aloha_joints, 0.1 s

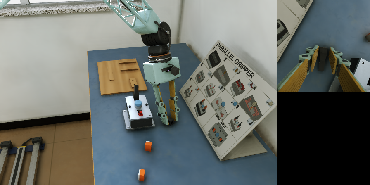R joints -20 51 86 -31 47 113, 904 179 32, 12 -36 -92, -94 -33 0, 34. Torso joints 22. Camera 628 -513 710, 16 78 -60, 98 -20 1
[-0.347, 0.896, 1.506, -0.546, 0.826, 1.974, 0.19, 0.022]

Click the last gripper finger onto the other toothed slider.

[-0.409, 0.926, 1.500, -0.731, 0.913, 2.160, 0.19, 0.022]
